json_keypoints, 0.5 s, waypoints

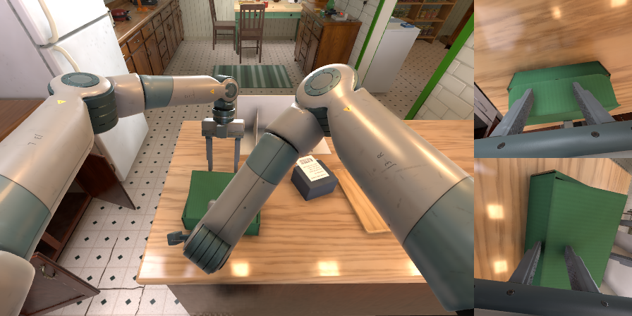R 471 65 87, 67 -1 -75, 74 -2 67, 46. L 632 85 125, -34 1 -94, -2 -100 0, 75. Base. Camera 140 6 661, 71 5 -70, 7 -100 0
{"right": {"points": [391.4, 66.7, 176.4, 446.9, 65.8, 65.0, 495.9, 64.5, 108.9]}, "left": {"points": [672.9, 84.4, 237.3, 630.5, 38.0, 124.5, 632.5, 132.9, 124.7]}, "base": [0.0, 0.0, 0.000]}

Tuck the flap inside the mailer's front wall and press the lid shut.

{"right": {"points": [391.2, 67.1, 170.1, 447.0, 66.2, 58.9, 495.7, 65.0, 102.8]}, "left": {"points": [658.2, 85.4, 212.4, 616.3, 38.9, 99.5, 618.2, 133.9, 99.7]}, "base": [-0.1, 0.0, 0.000]}
